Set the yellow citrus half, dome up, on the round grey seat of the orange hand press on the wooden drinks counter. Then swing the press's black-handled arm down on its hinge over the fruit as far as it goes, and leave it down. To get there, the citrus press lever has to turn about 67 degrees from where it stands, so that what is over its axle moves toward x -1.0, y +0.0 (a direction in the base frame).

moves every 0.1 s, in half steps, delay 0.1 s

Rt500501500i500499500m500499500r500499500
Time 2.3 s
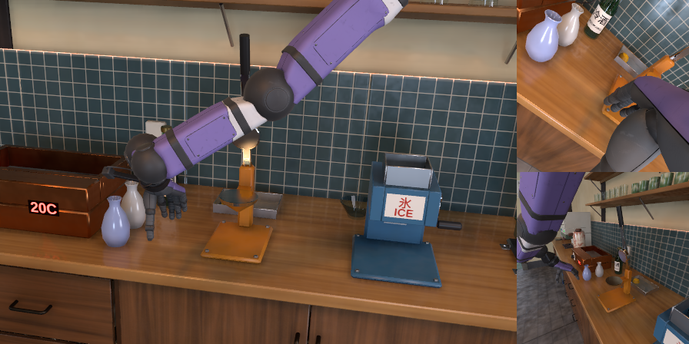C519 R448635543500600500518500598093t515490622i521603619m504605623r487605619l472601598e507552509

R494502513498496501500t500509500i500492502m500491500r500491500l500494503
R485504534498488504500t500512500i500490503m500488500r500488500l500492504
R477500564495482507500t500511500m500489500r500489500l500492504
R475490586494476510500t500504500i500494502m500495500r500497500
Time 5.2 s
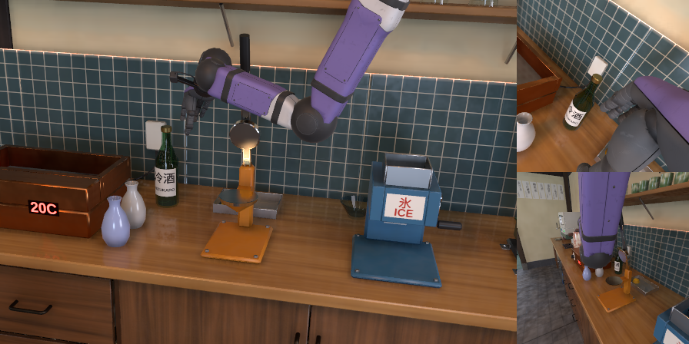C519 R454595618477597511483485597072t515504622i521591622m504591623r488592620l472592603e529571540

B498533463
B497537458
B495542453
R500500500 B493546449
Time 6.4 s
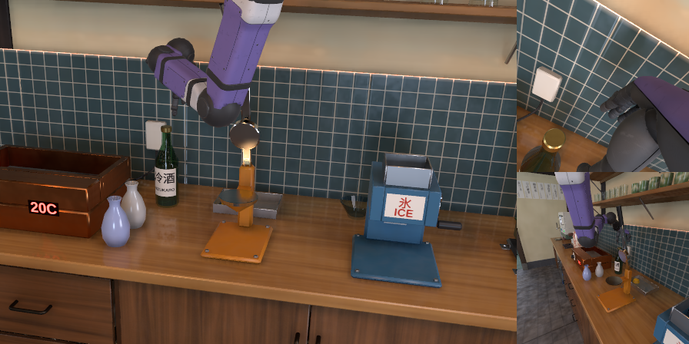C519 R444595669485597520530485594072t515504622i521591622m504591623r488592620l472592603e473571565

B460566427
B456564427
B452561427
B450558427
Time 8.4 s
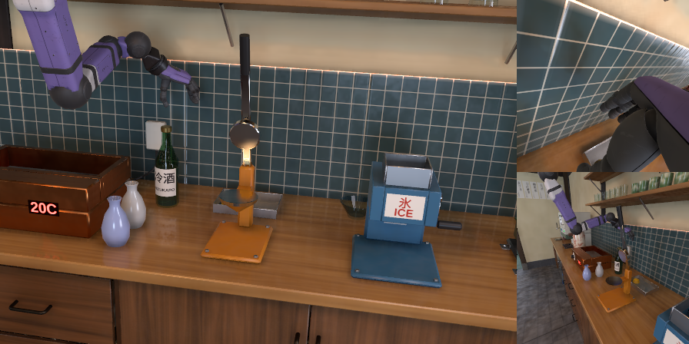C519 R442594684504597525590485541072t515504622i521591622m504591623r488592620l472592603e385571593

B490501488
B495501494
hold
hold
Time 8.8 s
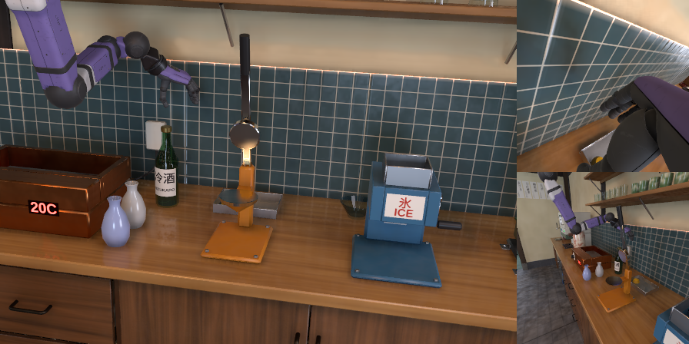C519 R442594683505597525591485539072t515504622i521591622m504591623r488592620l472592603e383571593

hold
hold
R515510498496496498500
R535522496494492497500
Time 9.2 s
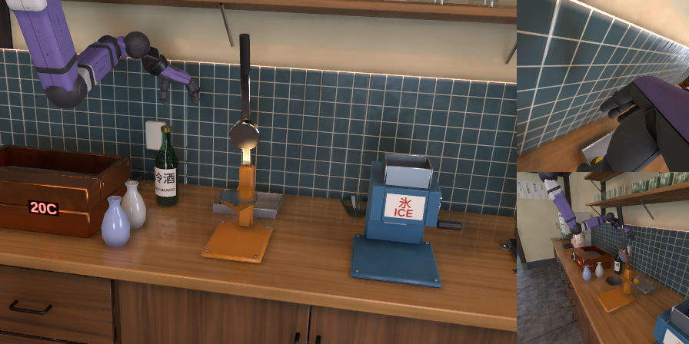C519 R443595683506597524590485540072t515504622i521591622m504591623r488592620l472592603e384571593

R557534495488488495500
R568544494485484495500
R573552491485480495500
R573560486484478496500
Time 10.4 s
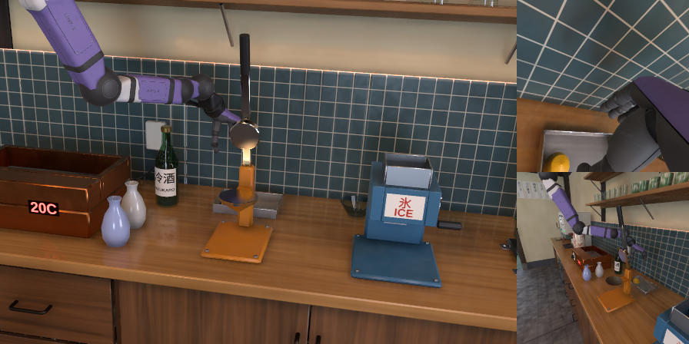C519 R482629673503600502563497577072t515504622i521591622m504591623r488592620l472592603e408566590

R512516493502492503500
hold
R500500500
hold
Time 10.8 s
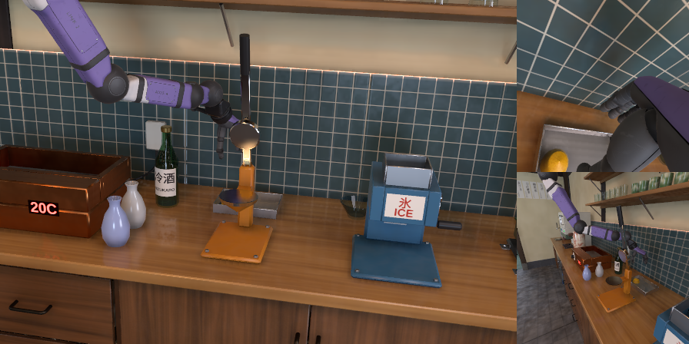C519 R483631673501600503561497579072t515504622i521591622m504591623r488592620l472592603e410565589

hold
R500508500e500508500
R500522500e500522500
R500538500e500536500
R500548500e500542500
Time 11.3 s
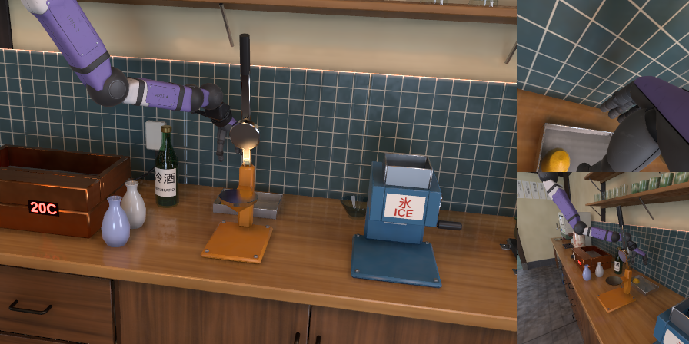C519 R483635673501600503561497579072t515504622i521591622m504591623r488592620l472592603e410569589

R500554500e501542502
R500548500e501542502
R500542500e500544500
R500542500e500544500
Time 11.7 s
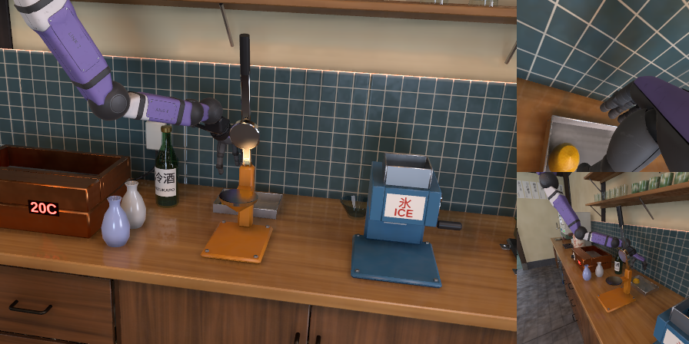C519 R483645673502600503561497579072t515504622i521591622m504591623r488592620l472592603e410578590

R500544500e500544500
R500544500e500544500
R500542500e500544500
R500540500e499544498
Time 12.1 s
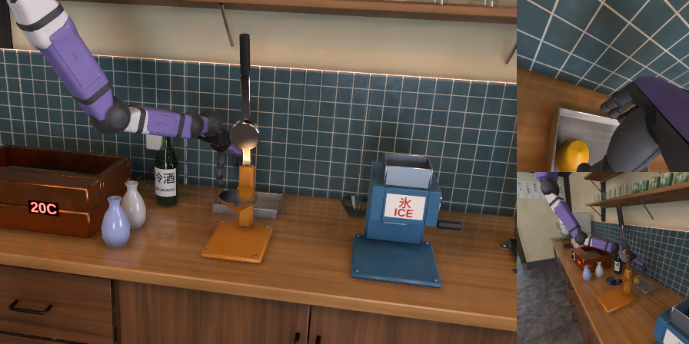C519 R483655673501600503561497579072t515504622i521591622m504591623r488592620l472592603e410587590

R500530500e496546498
R500516500e496530498
hold
hold
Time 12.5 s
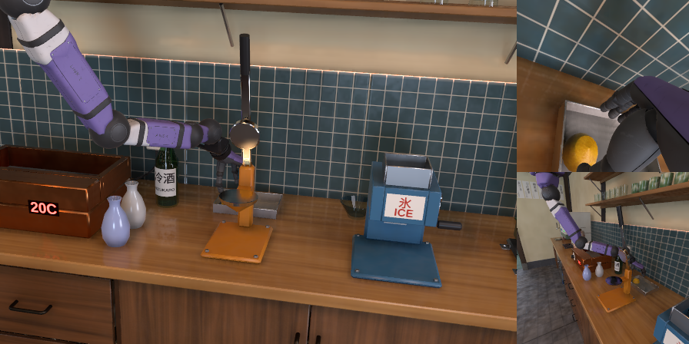C519 R483658673502600503561497579072t515504622i521591622m504591623r488592620l472592603e410594589

hold
hold
R504526495t500502500i500498500m500499500l500499501
R508548491t500505500i500495501m500495500r500496500l500496501
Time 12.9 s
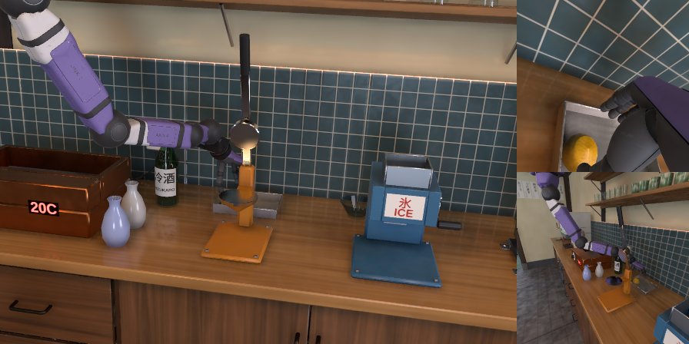C519 R483660672502600503561497579072t515505622i521591622m504591623r488592620l472591603e410593589

R508556491
R503548498t500504500i500496501m500499500r500495500l500497501
R500538500t501516499i500490501m500498500
R500526500t500501500i500501500
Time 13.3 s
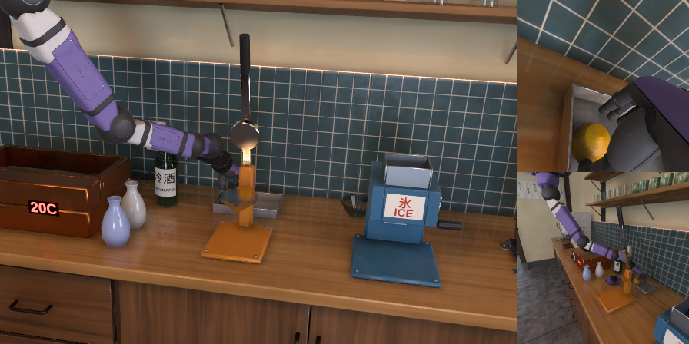C519 R484670671501600503561497579059t515512622i521584623m504588623r488587620l472587605e414591592

R500512500t501512498i500495500m500494499r500495500l500496501
R497506499499500498500t499493500i500505499m500499500r500500499l500501500
Rt499493500m500501500r500501500l500501500
Rt499490501
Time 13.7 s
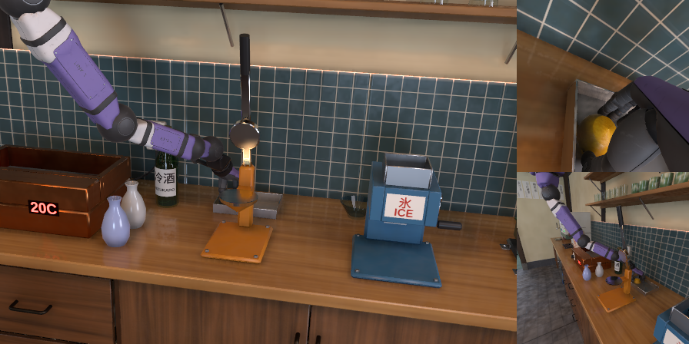C519 R484671672502600502561497579055t515515621i521585623m504585623r488586619l472587605e414591592

Rt499498501i500496500m500495500r500495500l500498501
R498504497i500493500m500495500r500495500l500496501
R498502497t500501500i500493500m500495500l500496501
R498502497t500502500i500494500m500495500r500495500l500496501
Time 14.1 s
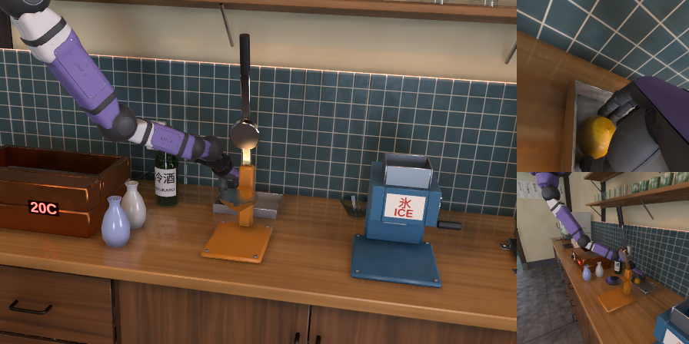C519 R485671671502600502561497579052t516513622i521580623m504581623r488582619l472584606e414591592

Ri500494500m500495500r500495500l500499500
Rt499502500i500495500m500495500r500495500l500499500
Rt499499500i499500500m500499500r500494500l500498501
Rt500505499i500498500m500499499r500495500l500492502
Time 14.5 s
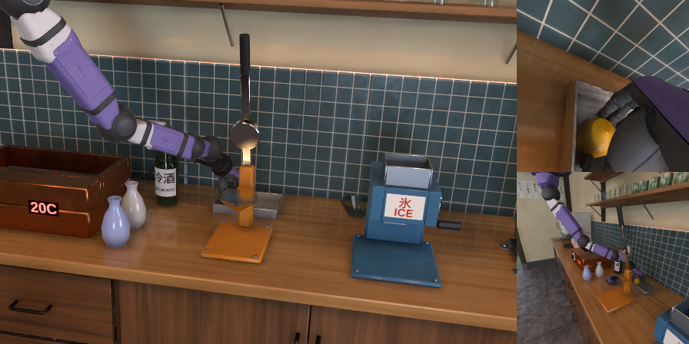C519 R484671671502600502561497579048t516514622i521576623m504577623r488576620l472582606e414591592

Rt500512498i500495499m500498499
Rt501515497i500492499m500496499
Rm500495499
Rt501514498i500491499m500493499r500498500l500498500
hold
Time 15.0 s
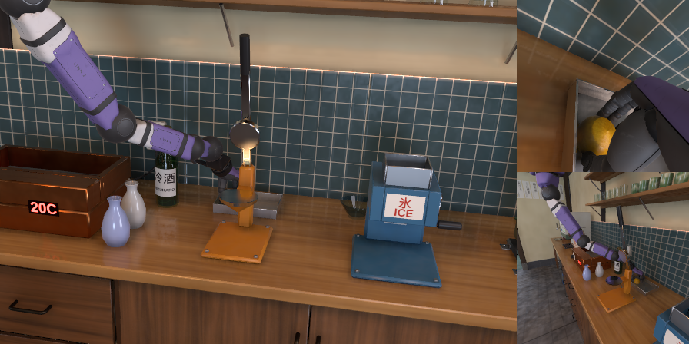C519 R484671671502600502561497579045t516517622i521575623m504577623r488571619l472573608e413591592

R500500500
R500492500i499491499
R500482500
R500466500
R500456500
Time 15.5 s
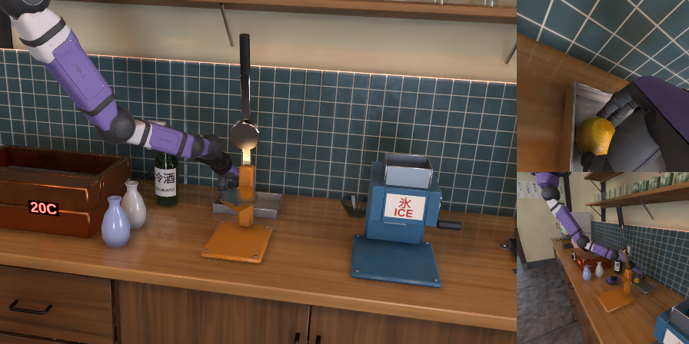C519 R484668671502600502561497579045t516517622i521575623m504577623r488570619l472573608e412592591

R501456502
R501464502
R500478500
hold
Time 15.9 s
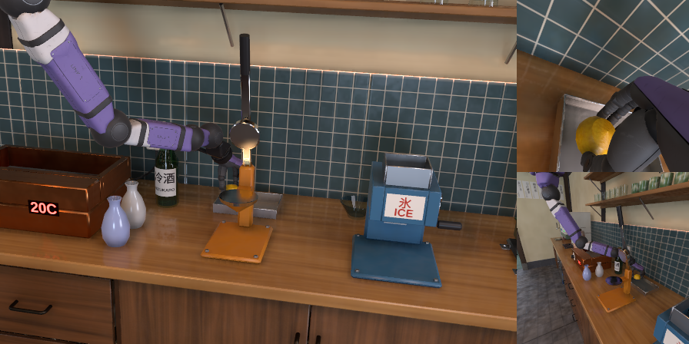C519 R484660671502600502561497579045t516517622i521575623m504577623r488570619l472573608e410593589

hold
hold
R495492487498506497500
R488484467496512493500
R473472441495518491500
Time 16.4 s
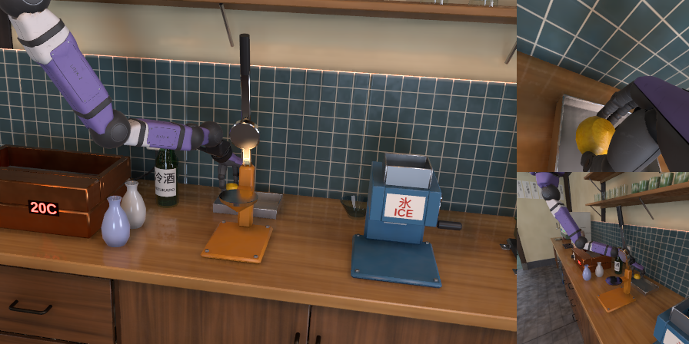C519 R484659669504600501563496578045t516517622i521575623m504577623r488570619l472573608e407596587

R467458422495524491500
R459448408497528490500
R457444400500530491500
R457442396501532493500
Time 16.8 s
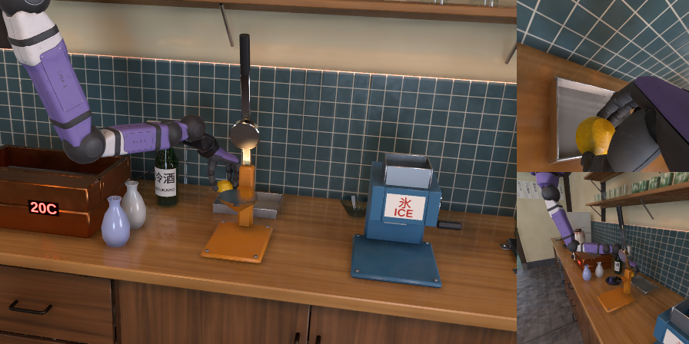C519 R477650653510599498575493566044t516516622i521575623m504577623r488570619l472573608e391603574

R462442393504532495500
R473444389505536497500
R492448380506540499500
R513454382508544502500
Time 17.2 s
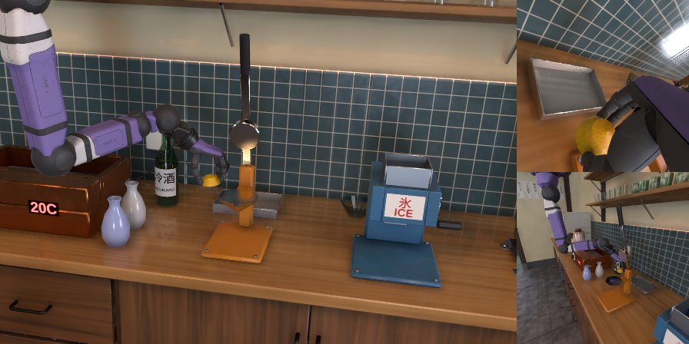C519 R469638630513599499589489545044t516516622i521575623m504577623r488570619l472573608e380606563

R534462382509546504500
R560472395507546508500t500514497
R579480409503544510500
R589488438499536510500
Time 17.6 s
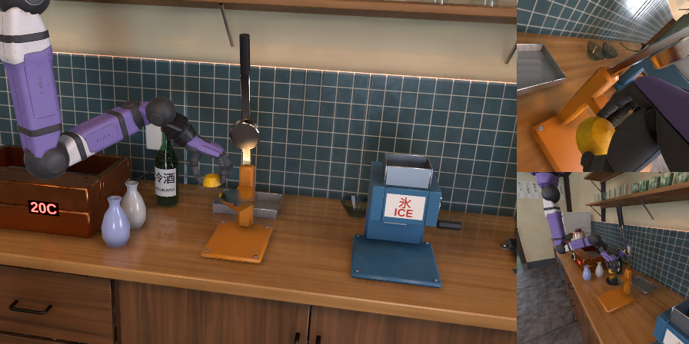C519 R477631607509600503598490514044t516516622i521575623m504577623r488570619l472573608e385605566

R580494459496528509500
R556506482497518506500
R532514491498510504500
R509520495
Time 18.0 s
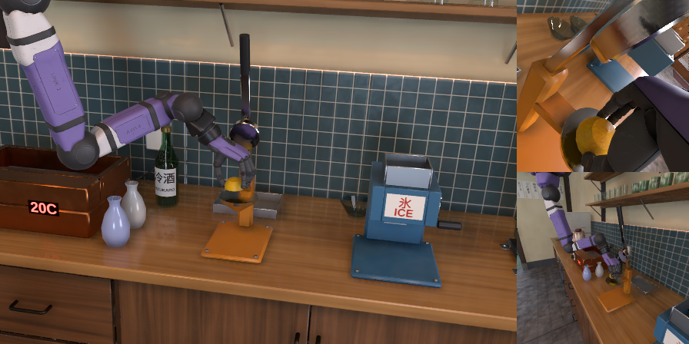C519 R491631599504600501600496497044t515517622i521575623m504577623r488570619l472573608e396602573

R504514500498502501500
R500512500
R501510502
R500510500
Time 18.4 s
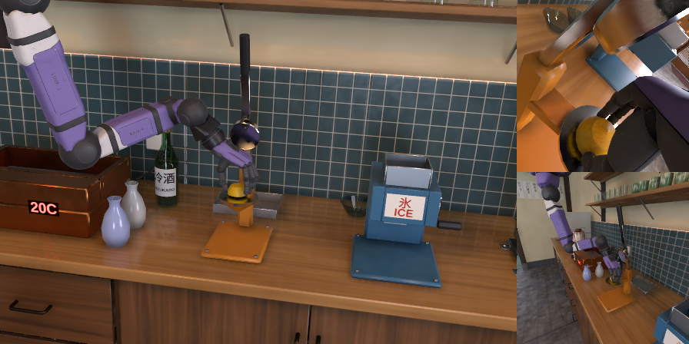C519 R491633599503600500600497496044t515517622i521575623m504577623r488570619l472573608e396603572

R499510498
hold
hold
R501502495
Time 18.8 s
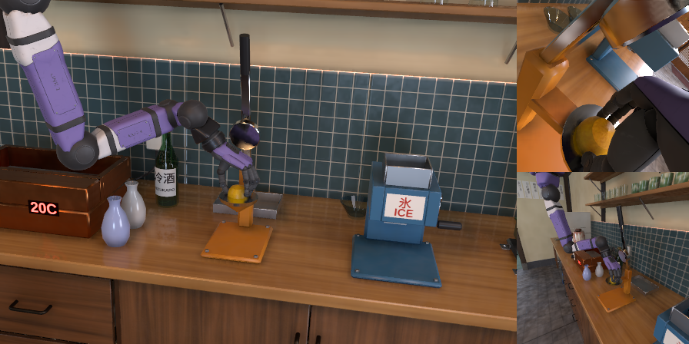C519 R491635599503600500600497496044t515517622i521575623m504577623r488570619l472573608e395603572

R502500492
R504500491
R502502492
hold
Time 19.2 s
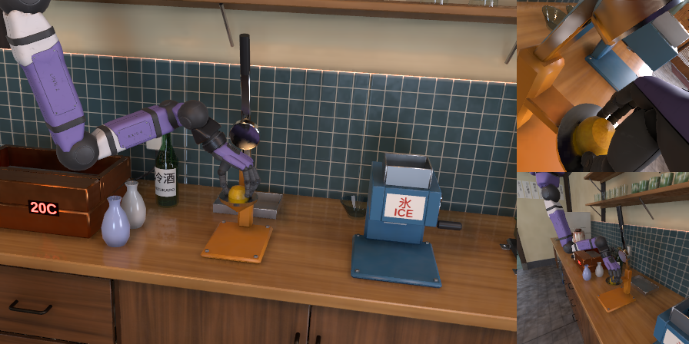C519 R492635598503600500600497496044t515517622i521575623m504577623r488570619l472573608e395603571

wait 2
Rt500507499i500496500m500497500
R500500500t501500500i500501500m501500500
R500498500t500498500i500501500m500501500r500502500l500502500
R500496500t500497500i500502500m500503500r500503500l500503500
R498492501t499496500i500503500m500504500r500505500l500504500
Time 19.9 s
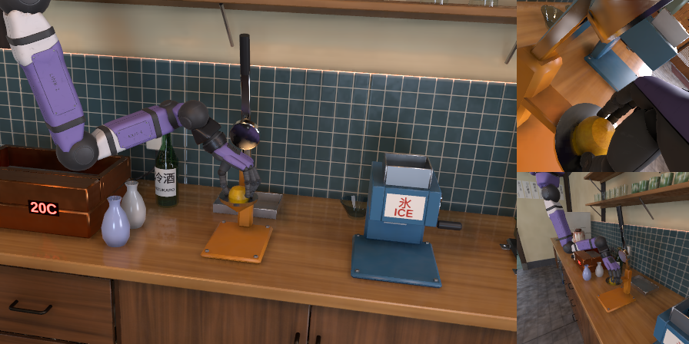C519 R492634597503600500600497496048t516515622i521577623m504579623r488571620l472574608e395603571

R498488501t499495500i500506500m500505500r500510500l500509498
R501486502t499497500i500506500r500511500l501509498
R500484500t500499500l500508498
R499474498498496497500t500501500l500504499
